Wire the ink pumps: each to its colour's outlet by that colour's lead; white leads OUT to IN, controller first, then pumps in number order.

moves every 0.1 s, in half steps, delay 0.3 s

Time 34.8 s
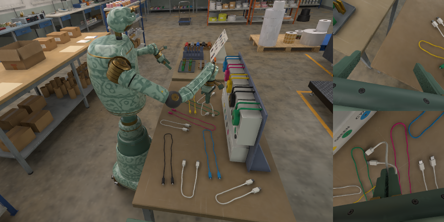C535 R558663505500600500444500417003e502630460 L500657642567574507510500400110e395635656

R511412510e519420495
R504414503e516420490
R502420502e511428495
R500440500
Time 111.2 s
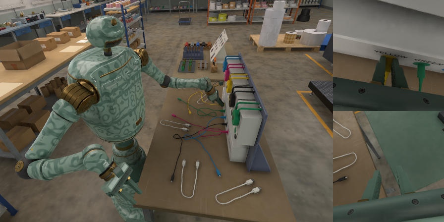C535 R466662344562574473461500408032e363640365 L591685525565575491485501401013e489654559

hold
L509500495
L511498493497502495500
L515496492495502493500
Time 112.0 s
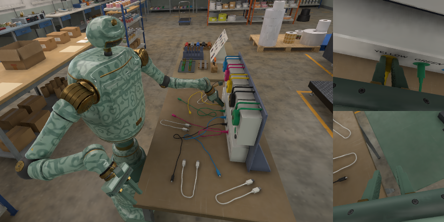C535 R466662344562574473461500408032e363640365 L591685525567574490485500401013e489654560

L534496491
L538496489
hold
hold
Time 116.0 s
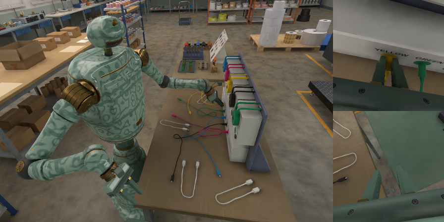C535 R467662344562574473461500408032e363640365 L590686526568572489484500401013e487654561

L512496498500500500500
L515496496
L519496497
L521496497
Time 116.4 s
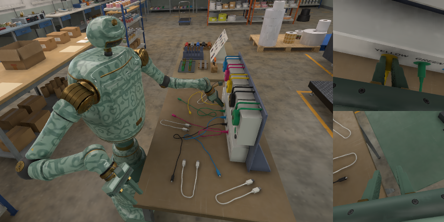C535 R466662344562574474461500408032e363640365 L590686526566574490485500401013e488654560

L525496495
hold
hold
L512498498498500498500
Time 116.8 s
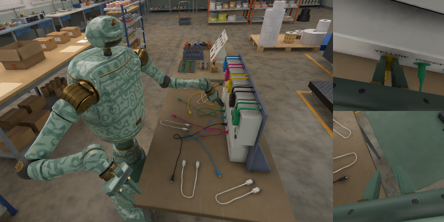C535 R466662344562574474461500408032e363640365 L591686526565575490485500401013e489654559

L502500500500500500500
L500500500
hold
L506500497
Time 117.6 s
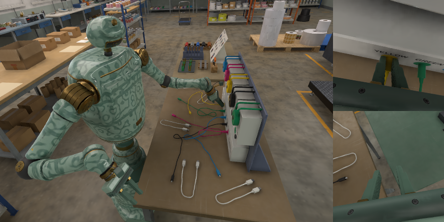C535 R466662344562574473461500408032e363640365 L591686526565576490485500401013e489654559

L525504495
hold
hold
L512502498498500498519
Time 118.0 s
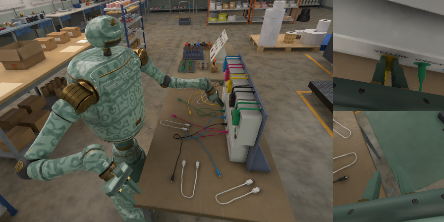C535 R466662344562574474461500408032e363640365 L591686526564576490485500401013e490654559

L502500500500500500500
L497496504
L495490509
L482476510
L462464509
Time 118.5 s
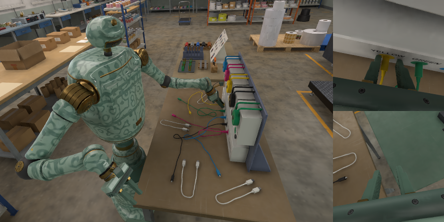C535 R466663344562574473461500408032e363640365 L590686524564576490484500401031e490654559

L440458510
L421460513
L411470512498510500500
L414482506498524500500
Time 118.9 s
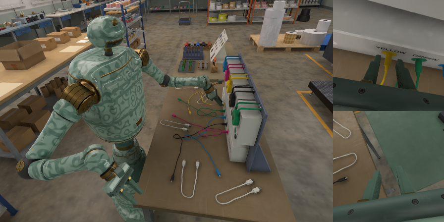C535 R467662344562574473461500408032e363640365 L586681526564576490485500401032e487653563

L424496495498542500500
L435506485498556500500e452462554
L440512481498564500500e461458549
L438512483498566500500e467456546
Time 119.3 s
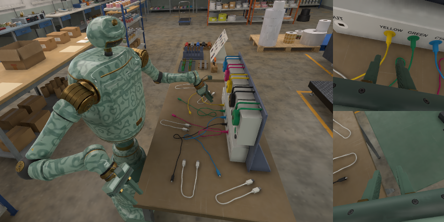C535 R467662344562574474461500408032e363640365 L569675528563576485477500403032e475650574

L433512487498566500500e474454541
L429512490498566500500e477460533
L426512494496566499500e480468526
L424516497496566499500
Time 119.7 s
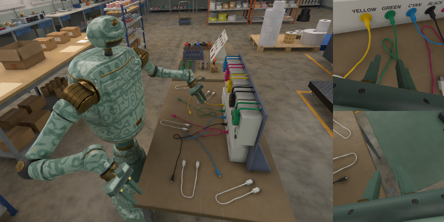C535 R467662344562574474461500408032e363640365 L556677524552575459438500421032e466642584

L430524498496558499500
L439534502498548500500
L460548500500532502500
L480554501500516502500
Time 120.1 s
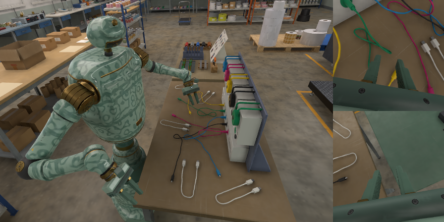C535 R467662344562574474461500408032e363640365 L541680522528575439409500459032e461635590

L494544499
L498526500
hold
hold
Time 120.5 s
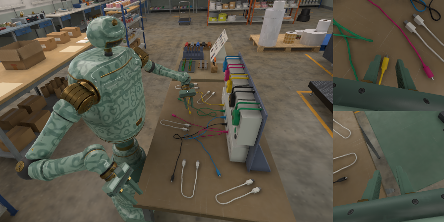C535 R466662344562574473461500408032e363640365 L532689522512574434402500482032e460637589

hold
hold
L502502498500502500500
L505504497500506500500
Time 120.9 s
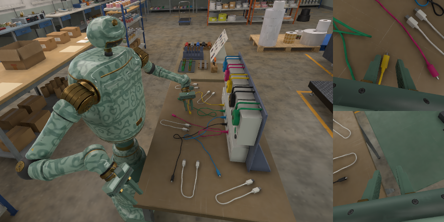C535 R467662344562574473461500408032e363640365 L532693522512574434402500482032e460638588

L506510497500508500500
L505516497500508498500
L503516496498506498500
L500516498
L500512500500500500500
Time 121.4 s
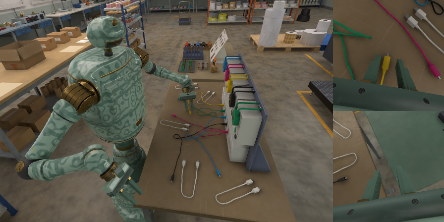C535 R467662344562574473461500408032e363640365 L533694522509574434401500486032e462639587

L500508500
L500504500
hold
hold
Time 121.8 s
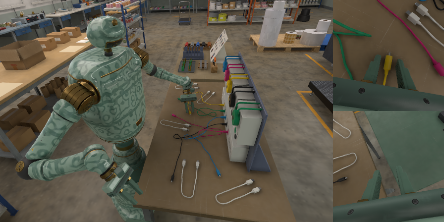C535 R467662344562574473461500408032e363640365 L533697521508574433401501488032e463641586

L500498500500500500468
hold
hold
hold
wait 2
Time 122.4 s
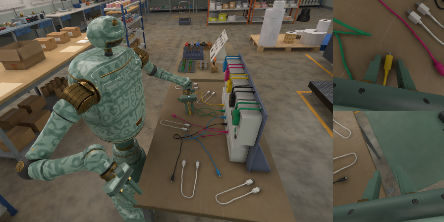C535 R467662344562574473461500408032e363640365 L533697521508574433401500488032e463641586

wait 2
L500494500
L500486500
L500466500
L502446498500498500500
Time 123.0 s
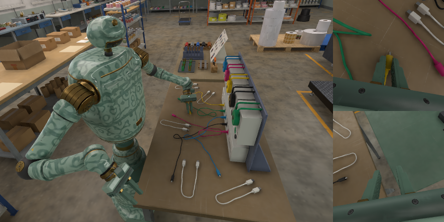C535 R467662344562574473461500408032e363640365 L533697521508574433401500488013e463641586

L516432488500488500500e506472517
L530428476500474500500e510478512
L546426458500458500500e522484505
L558426446500446500500e535490499
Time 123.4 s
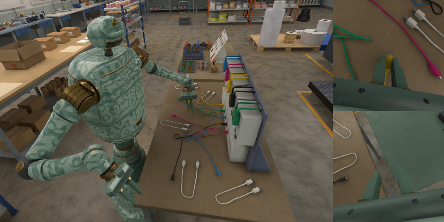C535 R467662344562574473461500408032e363640365 L533691521509574433401501487013e464637588

L563428442500438500500e548496491
L564428446500436500500e559506480
L562426448500436498500e569516465
L557426452500436498500e580524449
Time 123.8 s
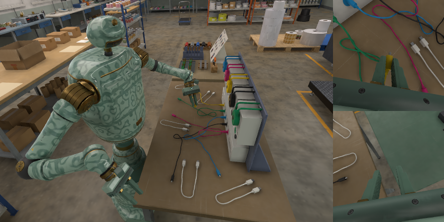C535 R466662344562574473461500408032e363640365 L542676513526574438408500461013e468633589

L553426457500434500500e588528432
L548428460498434500500e593530414
L545430464500440498500e591524402
L545438466500446498500e585516397
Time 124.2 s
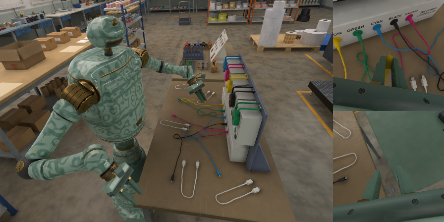C535 R467662344562574473461500408032e363640365 L554661503551574457434501425013e483636583

L550460473500460498500
L557488480500476500500
L560508486500490500500
L556516492
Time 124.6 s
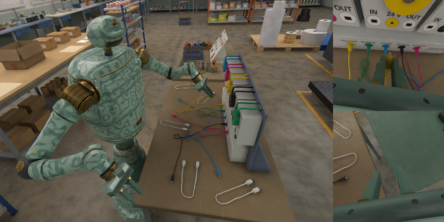C535 R467662344562574473461500408032e363640365 L564647496565574482473500404013e502641563

L539514495
L521508497
hold
hold
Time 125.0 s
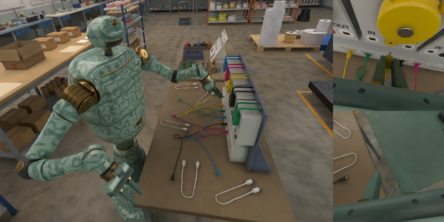C535 R467662344562574473461500408032e363640365 L576647492566574489484500401013e508642553

L500500502
hold
hold
hold
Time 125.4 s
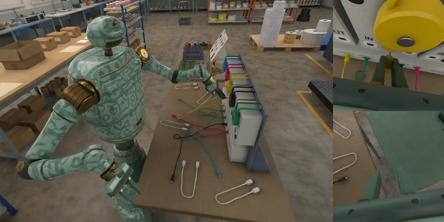C535 R467662344562574473461500408032e363640365 L579648492566574489484500401013e509642552

L500500500
L504502501
L508504501500498498500
L508504499
L508502499
L508498499
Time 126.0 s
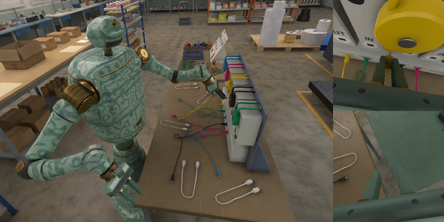C535 R467662344562574473461500408032e363640365 L579649492567574489484500401013e509642552

L510498499
L510500497
L510500497
L512498498
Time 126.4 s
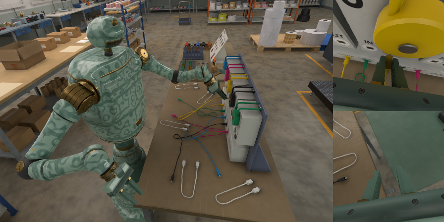C535 R467662344562574473461500408032e363640365 L581649492567573489484500401013e509642551

L514498498
L516498498
L518500499
L518498499
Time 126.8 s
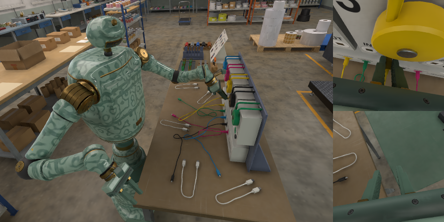C535 R466662344562574473461500408032e363640365 L582649491566574490484500401013e510642550

L520498499
hold
L504500499500500498500
hold
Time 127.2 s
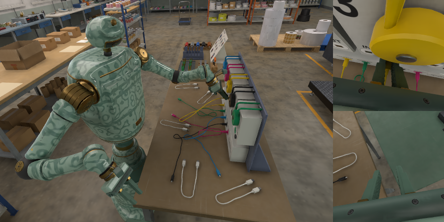C535 R466662344562574473461500408032e363640365 L583649491566574490484500401013e510641549

hold
L506500499
hold
hold
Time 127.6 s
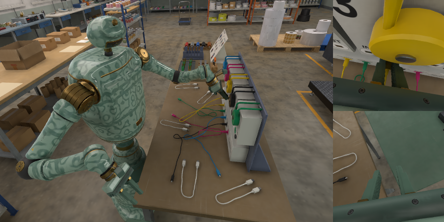C535 R467662344562574473461500408032e363640365 L583649491566575490484501401013e510641549

L502502500500500500500
hold
hold
hold
L500500500
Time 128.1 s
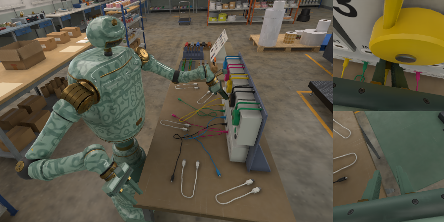C535 R466662344562574473461500408032e363640365 L583649491566574490484501401013e510641549

hold
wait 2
L502500500500500500519
L504500501
L500496500
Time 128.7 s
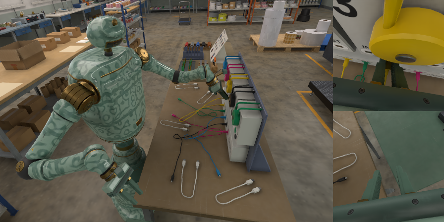C535 R466662344562574473461500408032e363640365 L583649491566574490484501401013e510641549

L492488501
L477474503
L461464507
L436458511
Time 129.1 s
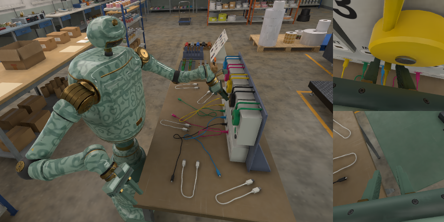C535 R467662344562574473461500408032e363640365 L584649491566574490484501401032e511641549

L419462519
L412472538499502504500
L417486559501504508500
L431502587502506514500
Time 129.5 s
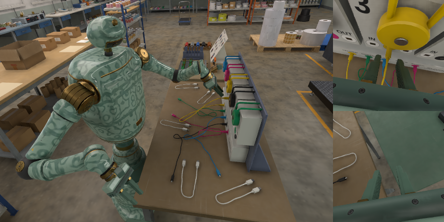C535 R467662344562574474461500408032e363640365 L573642493566574490484501401032e510640552

L445516607503508519500e429458615
L453524617503510521500e410464607
L457526617505512521500e401484583
L457530617507514523500e400508553
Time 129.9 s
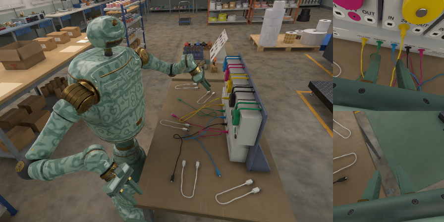C535 R467662344562574474461500408032e363640365 L557640507561578488480501402032e503636567

L459536619507514525500e405526529
L465548616508514527500e423524515
L473562609512518530500e446516509
L485578589515520534500e477504505
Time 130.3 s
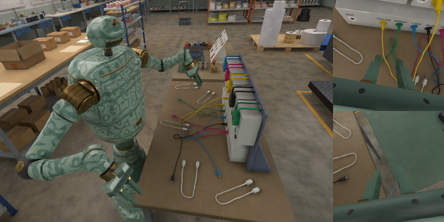C535 R466662344562574474461500408032e363640365 L548646530548587486470500404032e483633584

L501594567517522537500e508496499
L519606535519524537500e542494490
L531610510520524533500e564500477
L531604494516518527500e560518462
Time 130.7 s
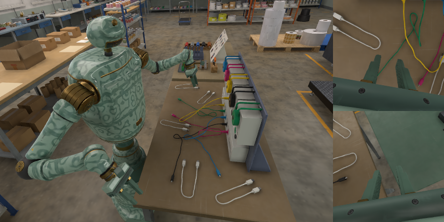C535 R466662344562574474461500408032e363640365 L544659550526596488458500409032e471638586

L526594487514514518500e543534452
L514584490507508509500
L505572495504504503500
L500550498
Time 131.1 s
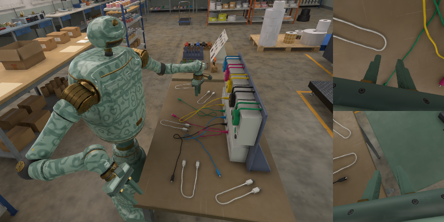C535 R467662344562574473461500408032e363640365 L550681552503600498445500416032e481639582

L500526500
hold
L498502500
hold
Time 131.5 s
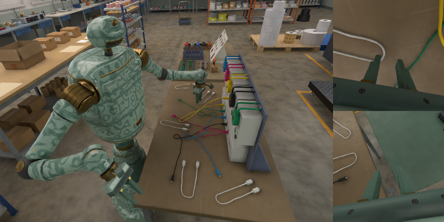C535 R467662344562574473461500408032e363640365 L552694551500600500443500418032e484646574

L500500500
hold
L504502503
L507506507
L511508510
